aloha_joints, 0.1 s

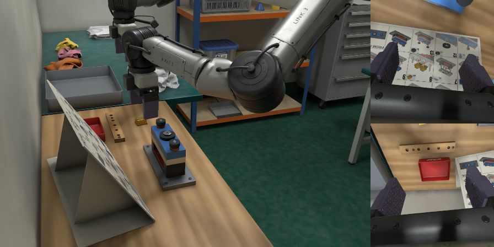R joints 26 58 -43 121 60 -95 48, 394 -317 289, 0 0 -100, 0 100 0, 94. L joints 45 12 -70 93 47 -98 69, 449 -12 232, 0 0 -100, 0 100 0, 94. Torso joints 577. Base. Camera 746 819 633, -40 -79 -46, -89 45 2
[0.791, 0.211, -1.219, 1.616, 0.812, -1.709, 1.210, 1.00, 0.461, 1.017, -0.745, 2.108, 1.043, -1.650, 0.838, 1.00, 0.577, 0.000, 0.000, 0.000]

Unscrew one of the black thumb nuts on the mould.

[0.791, 0.236, -1.244, 1.646, 0.821, -1.696, 1.127, 0.74, 0.436, 1.016, -0.752, 2.122, 1.022, -1.635, 0.861, 0.74, 0.577, 0.000, 0.000, 0.000]
